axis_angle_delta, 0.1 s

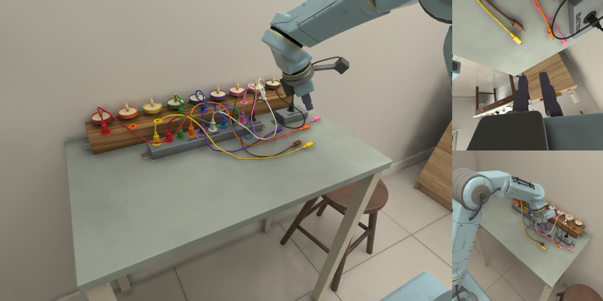R 557 -57 925, -3 -49 -87, 93 -34 16, 18. Base. Camera 91 419 1244, 71 -38 -60, -45 -89 2

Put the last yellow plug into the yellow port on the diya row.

position: -1.2 0.9 -3.2; rotation: -0.56 0.42 0.71 14.0
base: 0.0 0.0 0.0
